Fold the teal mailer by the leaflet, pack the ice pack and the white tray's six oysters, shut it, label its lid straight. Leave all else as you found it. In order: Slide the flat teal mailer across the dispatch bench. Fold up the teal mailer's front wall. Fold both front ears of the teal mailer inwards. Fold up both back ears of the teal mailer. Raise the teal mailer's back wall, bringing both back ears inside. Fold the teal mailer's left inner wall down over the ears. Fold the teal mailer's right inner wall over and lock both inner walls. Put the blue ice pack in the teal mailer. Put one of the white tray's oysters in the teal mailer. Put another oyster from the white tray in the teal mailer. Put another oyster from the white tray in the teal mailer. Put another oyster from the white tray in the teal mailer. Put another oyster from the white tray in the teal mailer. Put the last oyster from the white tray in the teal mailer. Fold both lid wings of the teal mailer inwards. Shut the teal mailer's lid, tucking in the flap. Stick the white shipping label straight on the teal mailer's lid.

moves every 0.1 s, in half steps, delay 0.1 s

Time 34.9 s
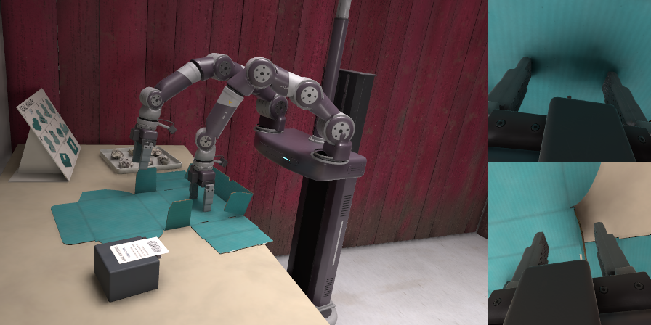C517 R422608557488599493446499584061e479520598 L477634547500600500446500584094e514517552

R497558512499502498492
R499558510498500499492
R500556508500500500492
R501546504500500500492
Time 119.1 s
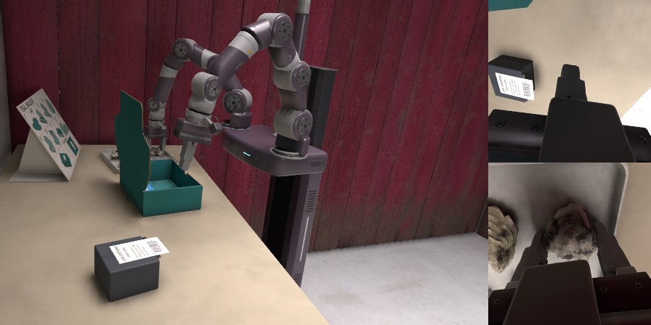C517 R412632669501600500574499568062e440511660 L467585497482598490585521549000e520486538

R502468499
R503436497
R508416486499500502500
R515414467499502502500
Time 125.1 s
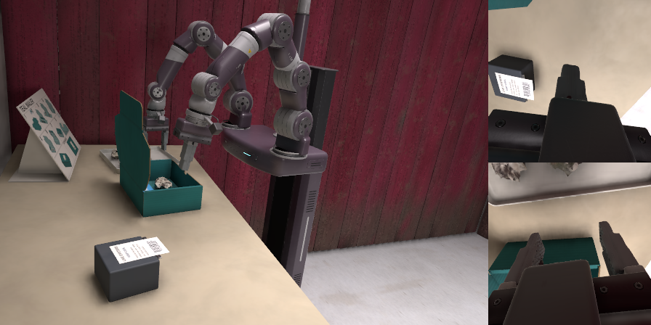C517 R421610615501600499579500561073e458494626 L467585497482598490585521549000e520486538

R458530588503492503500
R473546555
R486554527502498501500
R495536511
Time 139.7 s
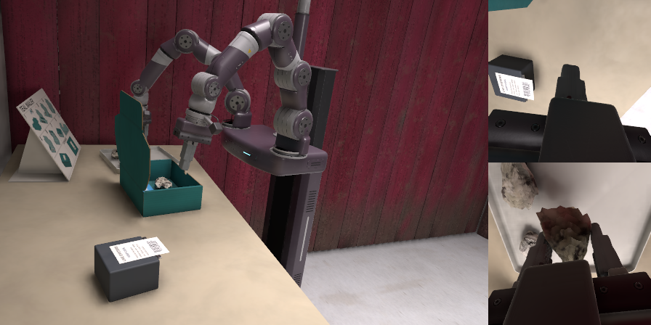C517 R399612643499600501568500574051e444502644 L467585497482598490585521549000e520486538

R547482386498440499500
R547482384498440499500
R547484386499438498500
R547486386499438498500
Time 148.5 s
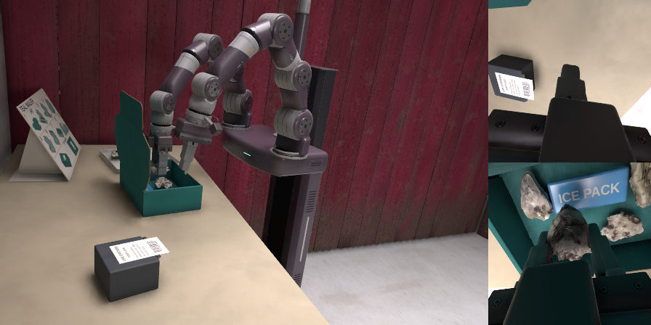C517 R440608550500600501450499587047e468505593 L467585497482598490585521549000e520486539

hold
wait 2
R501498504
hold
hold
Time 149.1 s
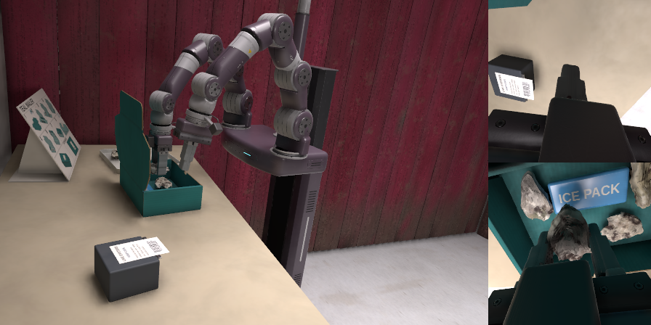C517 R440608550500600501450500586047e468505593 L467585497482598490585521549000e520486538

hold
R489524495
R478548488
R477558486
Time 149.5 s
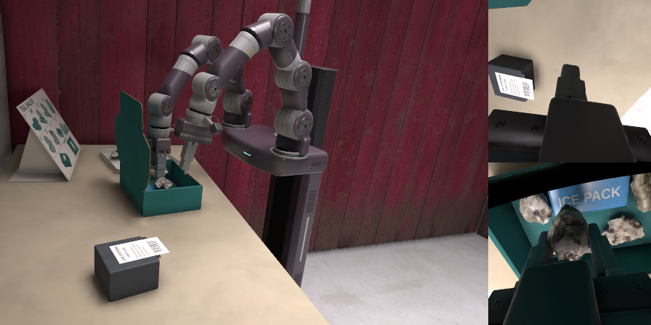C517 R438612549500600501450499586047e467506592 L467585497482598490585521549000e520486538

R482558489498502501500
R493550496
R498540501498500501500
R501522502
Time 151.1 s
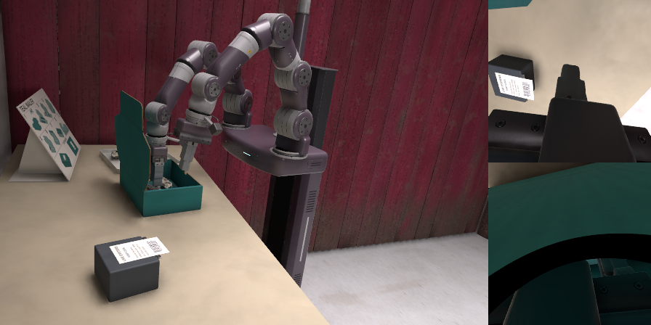C517 R437615548500600499450500587058e465511590 L467585497482598490585521549000e520486539

R479462586501542498500
R459494613501556498500e475464555 Le498502499
R451504621500562500500
R447506622502564501500
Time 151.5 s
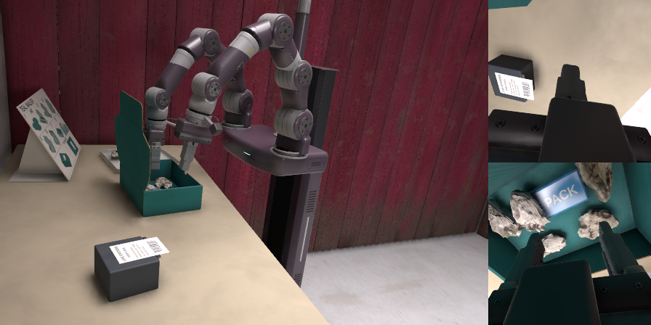C517 R432608567500600500480501598072e465500601 L467585497482598490585521549000e520486538

R445506620502562501500
R439504618502562501500
R434502615502562501500
R430504614502562501500
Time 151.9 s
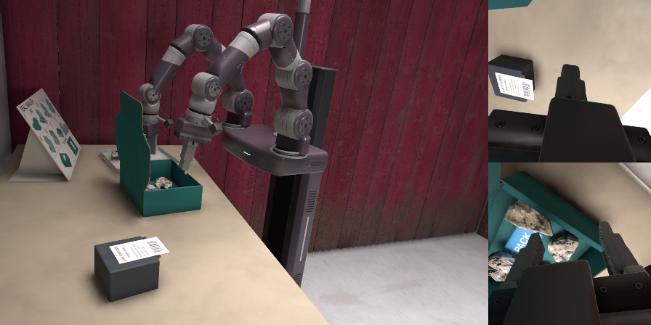C517 R419609592500600499526501596072e457497614 L467585497482598490585521549000e520486538

R426504613502562501500
R422502607502562501500
R419502602502562501500
R415502601503564503500
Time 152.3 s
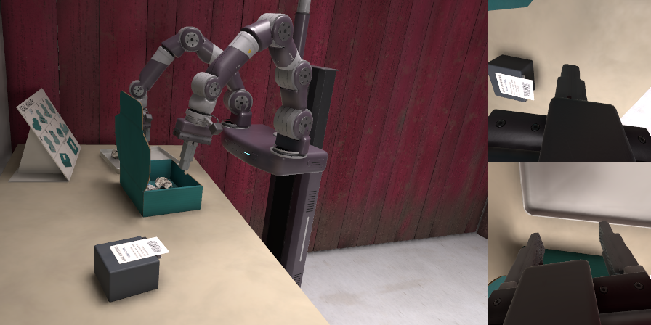C517 R403610615501600499567500574072e448500626 L467585497482598490585521549000e520486538

R412502598503564503500
R414508591501560502500
R418518582501554502500
R437534564502540501500
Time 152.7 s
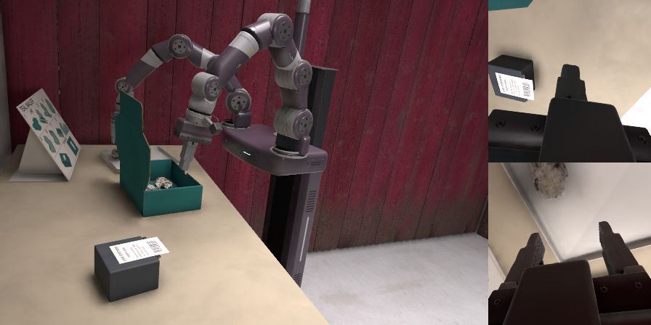C517 R384612635501600499593500537072e438507637 L467585497482598490585521549000e520486539

R469552539
R491546518501504502500
R500522506
hold
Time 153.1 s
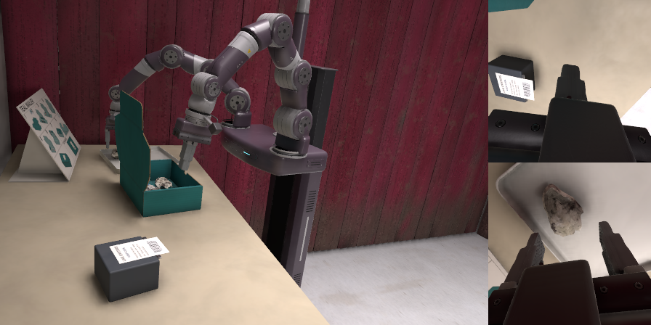C517 R378621642501600500597499525072e431518642 L467585497482598490585521549000e520486539

hold
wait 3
R502498499
hold
hold
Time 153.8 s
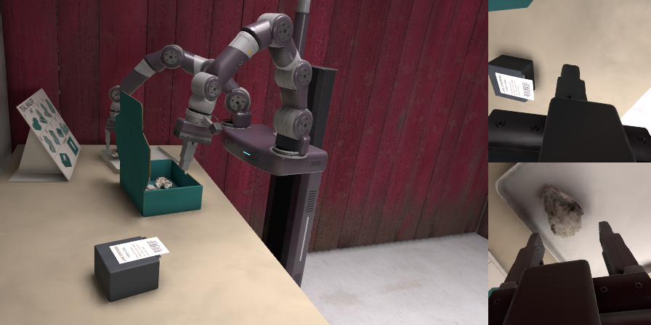C517 R378621642500600500597500525072e431518642 L467585497482598490585521549000e520486539

hold
R495518509499484502500
R489538518499470502500
R492548514500478500500
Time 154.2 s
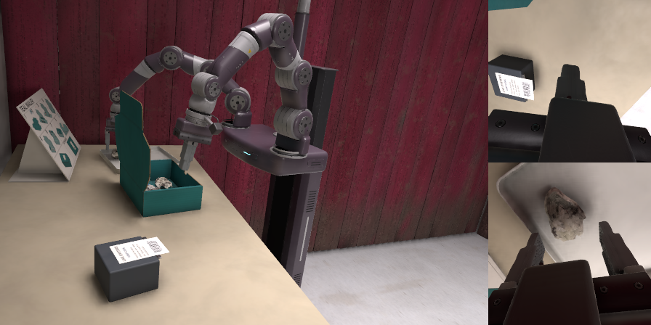C517 R377624643500600500595500533072e430520642 L467585497482598490585521549000e520486539

R497544505
R502524501
R502506499
hold
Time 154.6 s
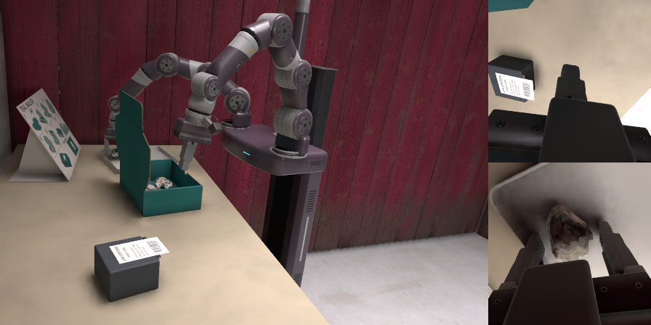C517 R376632644500600500592500539072e427527644 L467585497482598490585521549000e520486539

R502498501499500502492
hold
R502496501500500500492
hold
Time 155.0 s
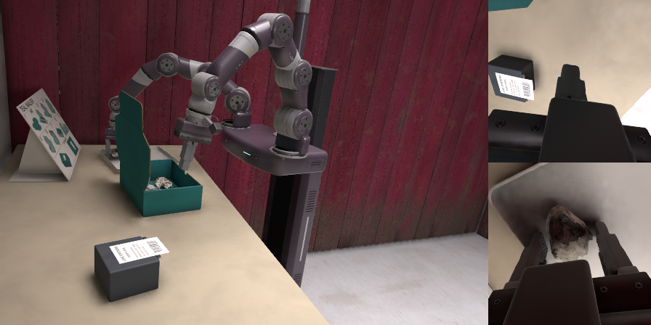C517 R376632644500600500592500539057e427526644 L467585497482598490585521549000e520486539

R502498499500500500492
hold
R502498501500500500492
hold
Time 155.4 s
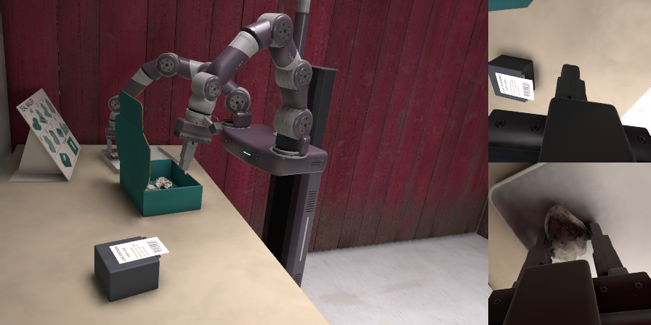C517 R376632644500600500592500539051e427526644 L467585497482598490585521549000e520486539

R502498501500500500492
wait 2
R502468501
R505436497
R514416487502492501500
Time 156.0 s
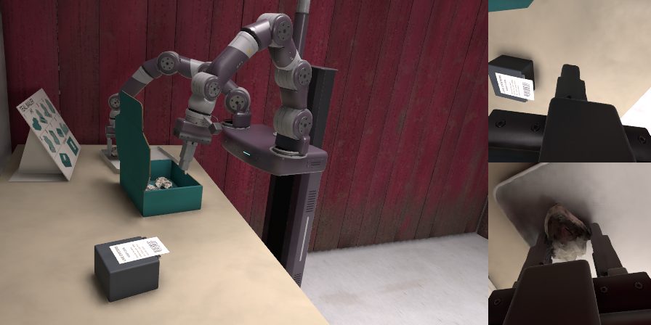C517 R376627644500600500592500539050e428525644 L467585497482598490585521549000e520486539

R529416470502480501500
R555438440501462498500
R579468415501444498500
R588480403501434498500
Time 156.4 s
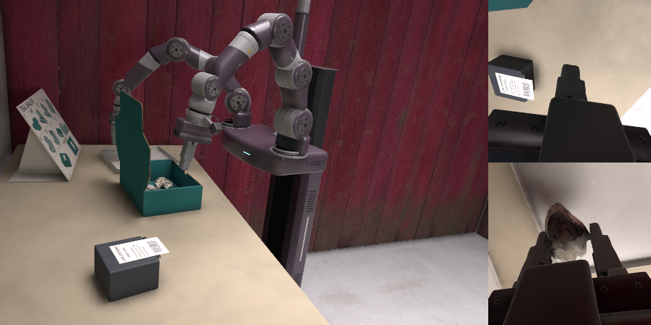C517 R384613635499600501582500557050e435511639 L467585497482598490585521549000e520486539

R591482400501432498500
R589482398499432498500
R586484397499434498500
R582486394499434498500
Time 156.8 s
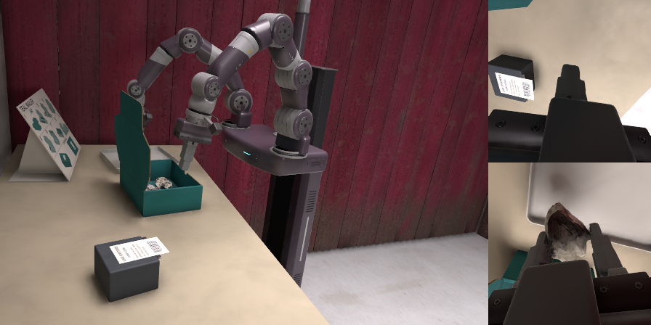C517 R403610613499600501544500590050e447501628 L467585497482598490585521549000e520486539

R579488389499432498500
R576488388499434498500
R570492386499436498500
R564496383499434498500
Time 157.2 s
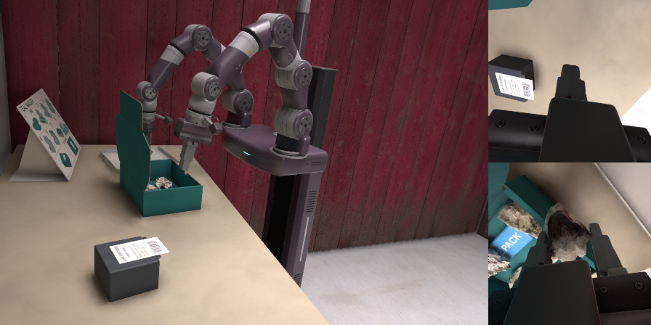C517 R419607589499600501496499600050e457497616 L467585497482598490585521549000e520486539

R556500384498438499500
R545504400498448499500
R533504424498460499500
R519502460498478499500
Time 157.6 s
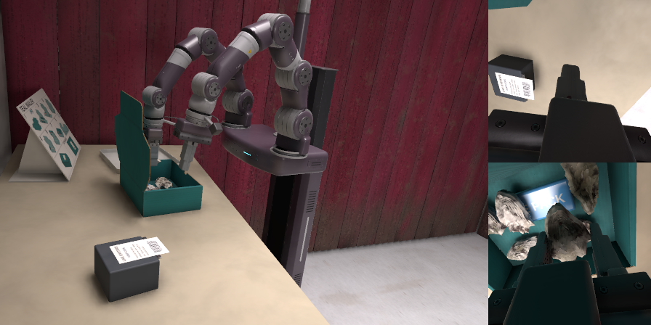C517 R430608567500600501456499590050e463500603 L467585497482598490585521549000e520486539

R507500488
hold
R499498502
hold
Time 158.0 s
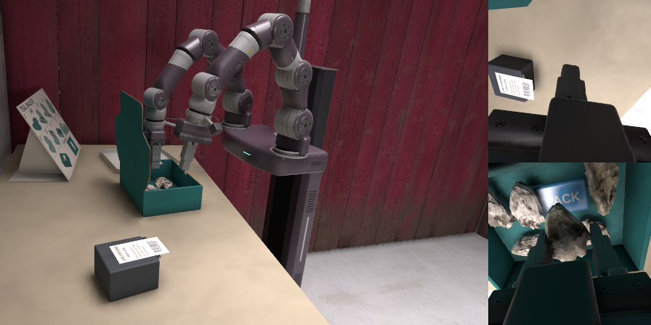C517 R431608563500600501451499587050e464501601 L467585497482598490585521549000e520486539

hold
R499498502
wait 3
R491524495500498500500
R480548490
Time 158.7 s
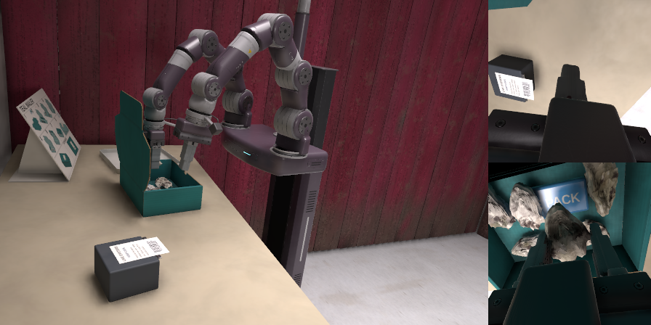C517 R431608563500600501451499587050e464501601 L467585497482598490585521549000e520486539

R480558490498500499500
R485558494
R494550498
R500540500
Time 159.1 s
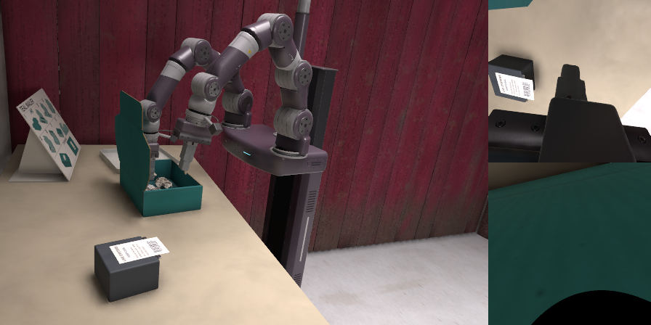C517 R427620561501600500450500587050e458511596 L467585497482598490585521549000e520486539

R504522501
hold
R501498502
hold
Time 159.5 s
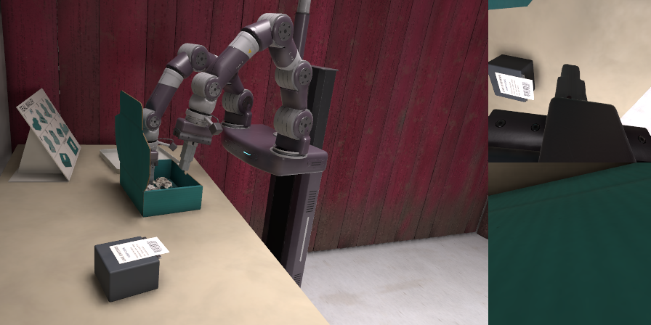C517 R427626561500600500450500587050e457514594 L467585497482598490585521549000e520486539

R499498502500500500511 L499498502
L496498501
R501494502 L490498499
R507470504 L486498498
R512442509500498500500 L482498497
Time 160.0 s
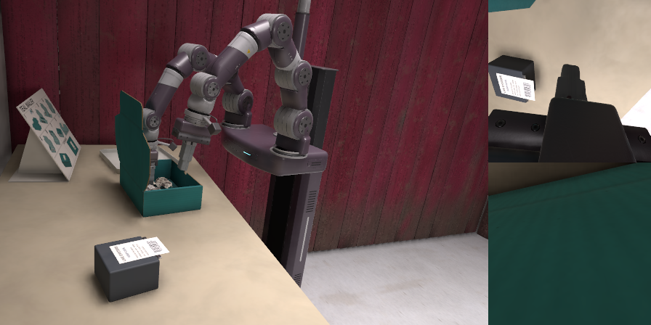C517 R427625561500600500450500587061e457514594 L466585496482598490585521549000e519486538

R512416518500494500500 L480498497
R507406529501486502486 L478498496
R485416556503460505500 L474498497
R462438581504434509486 L474498497
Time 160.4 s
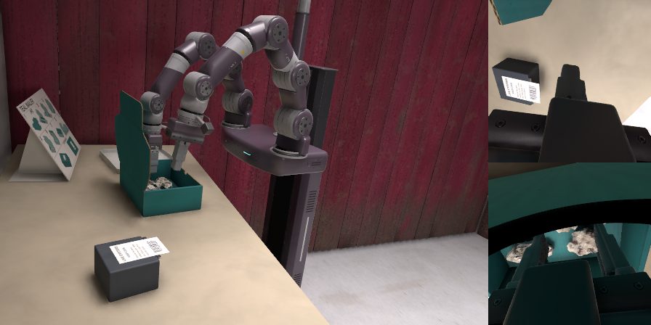C517 R429609564499600500445500584048e462502601 L461585495482598490585521549000e516488537

R446450595505420512500 L472498495
R442456600505414512488 L472496495
R442456600505414512500 L474498495
R442456602507414514487 L474498495
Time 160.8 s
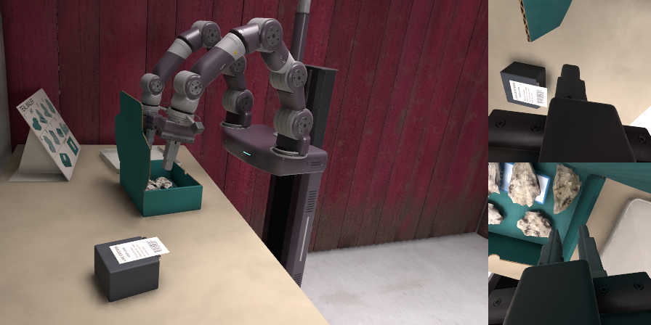C517 R418598583492600499410493542022e464493615 L455585494482598490585520549000e512490535

R443456599507414514500 L474498495
R440456594507414514491 L472498495
R429464564505426512500 L474498495
R420470528504440509500 L478498496
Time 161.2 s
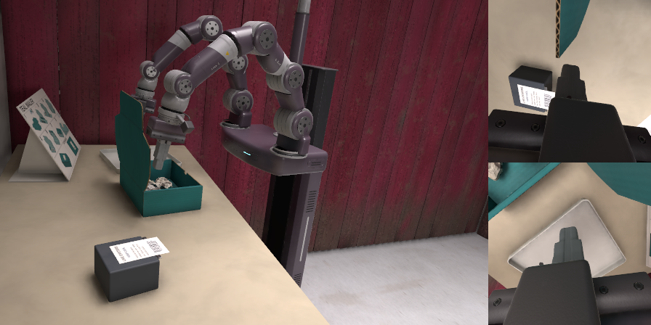C517 R405588604484598493404483478000e465488628 L449585492482598490585521549000e508493533

R421482485504462507500 L479498494
R430494452 L481498495
R443498443 L486498496
R454498448499500502500 L488498497
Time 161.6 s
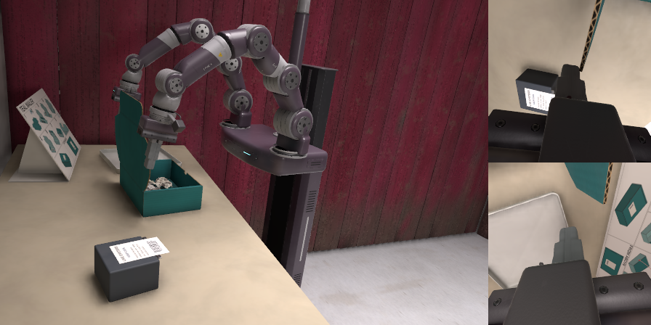C517 R389585602483598490415480451000e455492627 L444585491482598490585521549000e505495532

R474498472
R492498492
hold
hold
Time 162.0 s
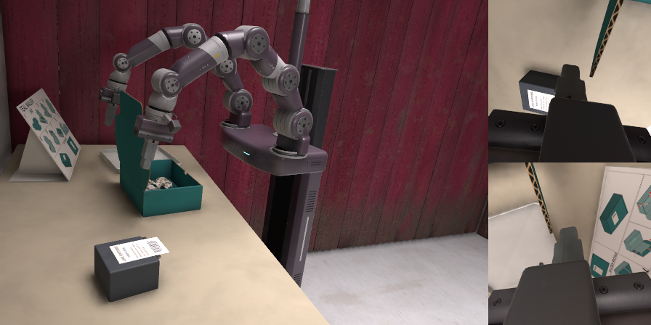C517 R382585595482598490415480451000e451497624 L442585491482598490585521549000e504496532

hold
hold
hold
R502498501
